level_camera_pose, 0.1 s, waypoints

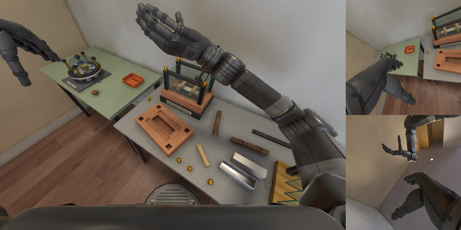R -30 87 385, -50 -53 68, -78 -8 -63, 96, tips 15 -12 123, 21 106 124, 4 106 125, -13 107 122, -28 104 102. L -358 177 302, 0 100 0, 0 0 -100, 96, tips 15 12 123, 21 -106 124, 4 -106 125, -13 -107 122, -28 -104 102. Base. Head 0 51. Camera 650, 0 79 62, 100 0 0
R493522346450447568422492437096t500500500i500500500m500500500r500500500l500500500 L411544325500600500500500400096t500500500i500500500m500500500r500500500l500500500 B500500500 E500500

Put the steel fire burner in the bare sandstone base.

R510542361469505595415454475096 L411544326500600500500500400096
